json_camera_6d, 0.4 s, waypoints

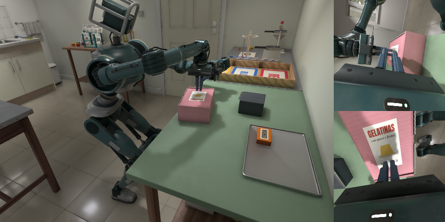R 167 -119 1025, 4 88 48, -96 -11 27, 7. L 204 -190 1096, -71 49 -50, 16 81 56, 15. Base. Camera 1312, -5 -87 -48
{"right": {"position": [0.167, -0.119, 1.025], "rotation": [-0.293, 0.468, -0.834, -0.956, -0.111, 0.273], "gripper": 0.007}, "left": {"position": [0.204, -0.190, 1.096], "rotation": [-0.683, -0.321, 0.656, 0.158, 0.811, 0.563], "gripper": 0.015}, "base": [0.000, 0.000, 0.000]}

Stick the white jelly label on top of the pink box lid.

{"right": {"position": [0.131, -0.143, 0.969], "rotation": [-0.293, 0.462, -0.837, -0.955, -0.108, 0.275], "gripper": 0.061}, "left": {"position": [0.207, -0.214, 1.096], "rotation": [-0.687, -0.318, 0.654, 0.162, 0.810, 0.564], "gripper": 0.060}, "base": [0.000, 0.000, 0.000]}
